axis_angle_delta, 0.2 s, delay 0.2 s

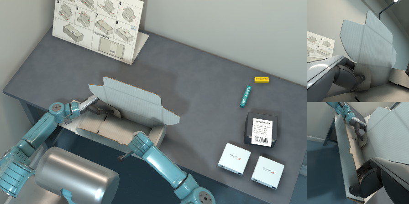R 476 27 854, -2 -21 -98, 73 67 -16, 30, tips 15 24 125, 21 68 125, 4 71 125. L 578 240 840, 22 -90 -37, -85 1 -53, 0, tips 25 -45 121, 23 -62 126, 4 -53 122. Base. Camera -143 -414 2454, 44 28 -85, 51 -86 -1

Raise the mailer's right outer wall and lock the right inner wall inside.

right position: 0.0 0.0 -0.1; rotation: 0.25 0.87 -0.42 0.1; gripper: 3.0; thumb: 0.0 0.0 -0.1; index: 0.0 0.1 0.0; middle: 0.0 0.0 0.0
left position: -0.2 0.1 0.1; rotation: 0.07 -0.70 -0.71 0.2; thumb: -0.8 -1.9 -1.0; index: -0.3 2.2 -0.9; middle: 0.0 0.2 -0.2
base: 0.0 0.0 0.0
